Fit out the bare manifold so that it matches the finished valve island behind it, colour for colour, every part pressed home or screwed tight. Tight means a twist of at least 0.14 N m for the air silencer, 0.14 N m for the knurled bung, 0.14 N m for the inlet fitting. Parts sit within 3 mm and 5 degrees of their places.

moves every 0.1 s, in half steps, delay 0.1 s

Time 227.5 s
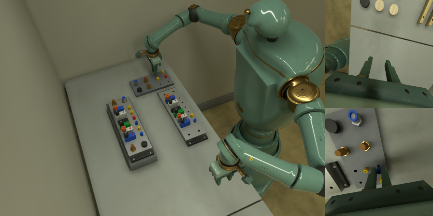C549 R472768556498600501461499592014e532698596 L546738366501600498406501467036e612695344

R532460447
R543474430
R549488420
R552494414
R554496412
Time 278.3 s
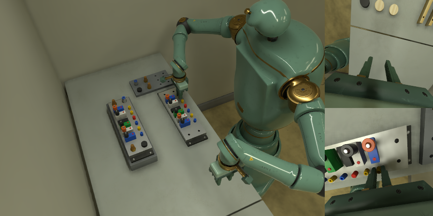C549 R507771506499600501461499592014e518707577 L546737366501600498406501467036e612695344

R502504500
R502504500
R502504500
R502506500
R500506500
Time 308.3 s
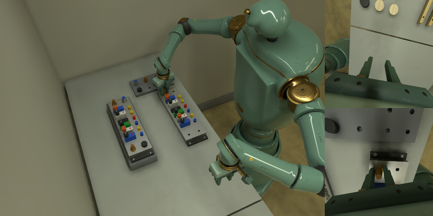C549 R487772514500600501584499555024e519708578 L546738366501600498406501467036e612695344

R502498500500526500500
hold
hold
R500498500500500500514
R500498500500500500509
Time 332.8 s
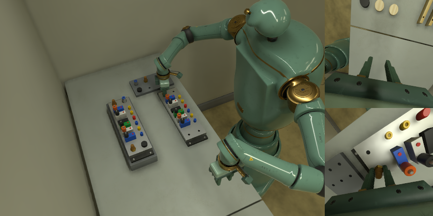C549 R488772513500600498495498400024e523719577 L546738366501600498406501467036e612695344

R502500502500590498500
R502500502500590500500
R502500500500582500500
R502500500500574500500
R502500500500558500500
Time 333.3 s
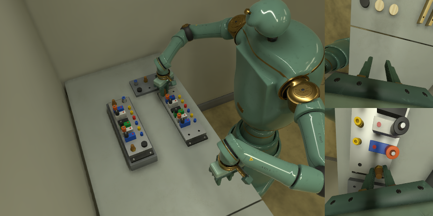C549 R487772512499600499426498433024e522716577 L546738366501600498406501467036e612695344

R502500500500542498500
R502500500500522498500
R502500500500508500500
hold
hold
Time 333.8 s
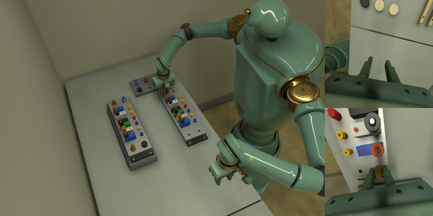C549 R487772512499600499411498454024e521716577 L546738366501600498406501467036e612695344

R502500500500518500500
R502500500500538500500
R502500500500548500500
R502500500500546500500
R502500500500528500500
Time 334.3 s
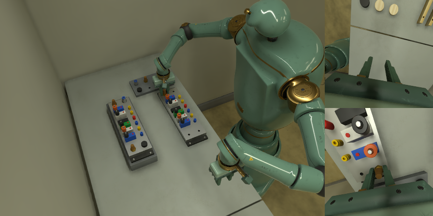C549 R487772512499600499402498479024e521715577 L546738366501600498406501467036e612695344

R502500500500510500500
hold
hold
R502500500500520500500
R502500500498538500500
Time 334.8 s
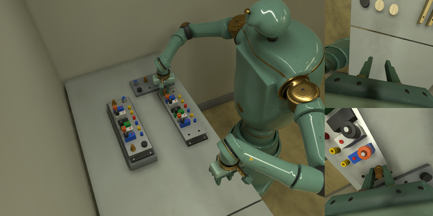C549 R487772512498600500401498489024e521715577 L546738366501600498406501467036e612695344

R502500500498546500500
R502500500500544500500
R502500500500528500500
hold
R502500500500502500500
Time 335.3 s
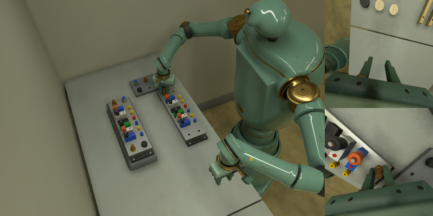C549 R487772513498600499402498522024e521714578 L546738366501600498406501467036e612695344

hold
hold
R502500500500518500500
R502500500500538500500
R502500500500546500500e500504498
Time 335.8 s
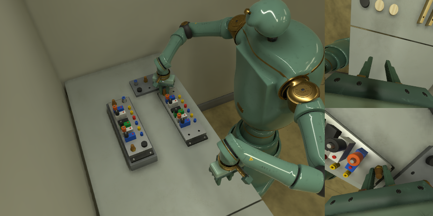C549 R487772513498600500404498527024e521714578 L546738366501600498406501467036e612695344

R502500500500544500500
R502500500500528500500
R502500500500512500500
hold
hold
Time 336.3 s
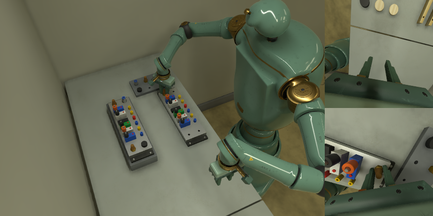C549 R487772513498600500416498554024e521714578 L546738366501600498406501467036e612695344

R502500500500518500500
R502500500500538500500
R500500500500546500500
R500500500500544500500
R500500500500528500500
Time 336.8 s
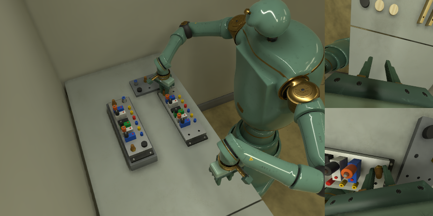C549 R487772513498600501432498574024e520713578 L546738366501600498406501467036e612695344

R500500500500512500500
hold
hold
R502500500498512500500
R500500500498522500500
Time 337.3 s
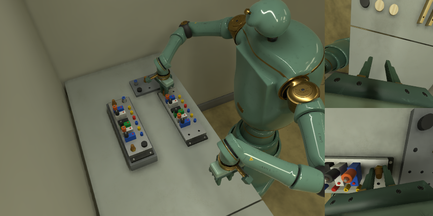C549 R486772513498600501440498580024e520713578 L546738366501600498406501467036e612695344

R502500500500518500500
hold
hold
R500500500500512500500
R500500500500522500500
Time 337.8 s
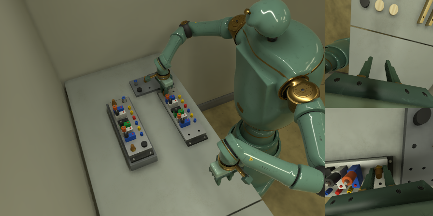C549 R486772513498600501448499586024e520712578 L546738366501600498406501467036e612695344

R500500500500518500500
hold
hold
R500500500500500500490
hold
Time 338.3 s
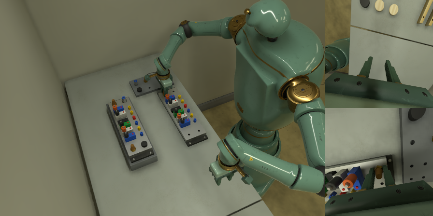C549 R486772513499600501457499590024e520712578 L546738366501600498406501467036e612695344

hold
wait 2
R500500500500512500500
R502500500500522500500
R502500500500520500500
hold
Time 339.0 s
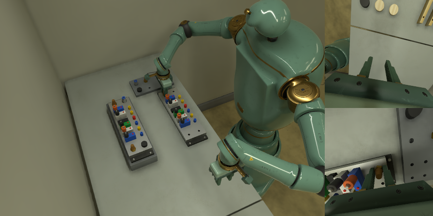C549 R486772513499600501463499593024e520712578 L546738366501600498406501467036e612695344

hold
R500500500500512500500
R500500500500522500500
R500500500500518500500
hold
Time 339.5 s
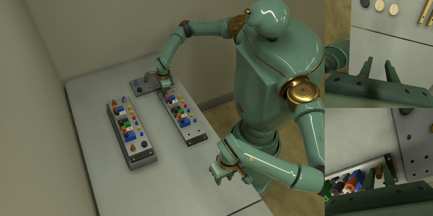C549 R486772513499600501475498597024e520712578 L546737366501600498406501467036e612695344

R502500500
hold
R502500500500504500500
R502500500500514500500
R502500500500522500500
R502500500500518500500
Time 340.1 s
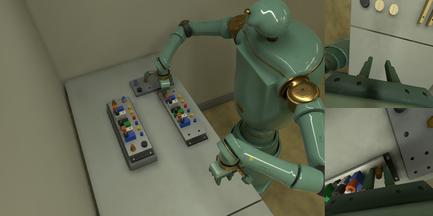C549 R487772513499600501484499599024e520711578 L546737366501600498406501467036e612695344

hold
hold
R500498500500510500500
R500498500500520500500
R500498500500526500500
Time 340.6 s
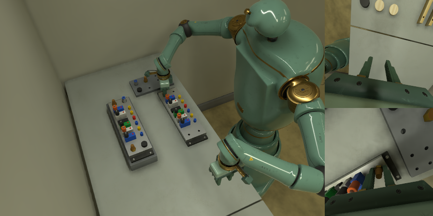C549 R487772514499600501491499600024e520711578 L546738366501600498406501467036e612695344

R500498500500526500500
R500498500500526500500
R500498500500524500500
R502500500500516500500
hold
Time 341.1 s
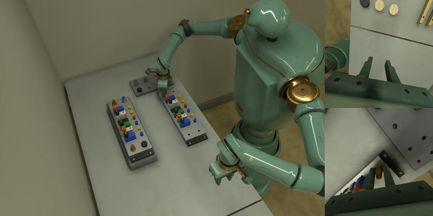C549 R487772514500600501512499599023e519710578 L546737366501600498406501467036e612695344

hold
R502500500500502500514
R502500500500502500513
hold
hold
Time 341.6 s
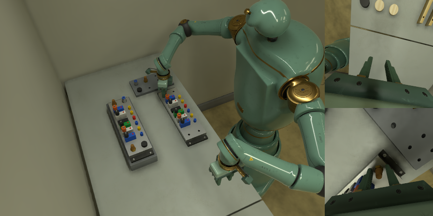C549 R487772514500600501514499599036e519711578 L546738366501600498406501467036e612695344

hold
R500498500
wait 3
R500492500
R500484500
R500472502
R502462502500498500500
R500456502500492500500
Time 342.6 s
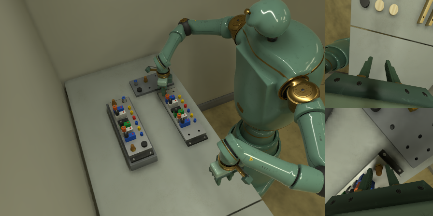C549 R487767514499600501513499599036e519708578 L546738366501600498406501467036e612695344

R500458504500482500500
R498468502500472500500
R496476502500466500500
R492482504500462500500
R490484508500460500500
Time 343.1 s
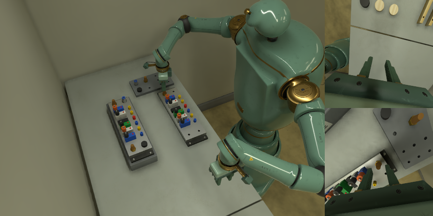C549 R485759514499600501488499599036e518705579 L546738366501600498406501467036e612695344

R488488509500460500500
R488490509500462500500
R486494509500462500500
R486496509500462500500
R484496509500462500500
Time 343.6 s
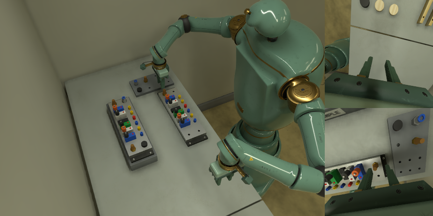C549 R482757516499600500454499589036e519705579 L546738366501600498406501467036e612695344

R484496511502462500500
R484498511502462500500
R484498509500462500500
R484498509500462502500
R484500511500462502500
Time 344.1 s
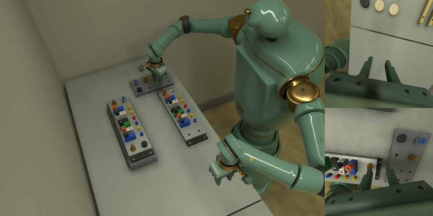C549 R477756519499600500426499567036e519706579 L546738366501600498406501467036e612695344

R484500511500462500500e502514496
R484498511500462500500
R484500511500462500500
R484500511500462502500
R486500511500460502500
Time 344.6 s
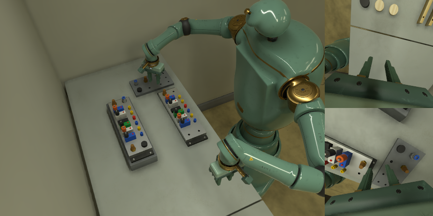C549 R473757521499600500409499541036e519708578 L546738366501600498406501467036e612695344

R486500511500460500500
R484502509500462500500
R484502507500462500500
R484500509500462502500
R484500509502462502500
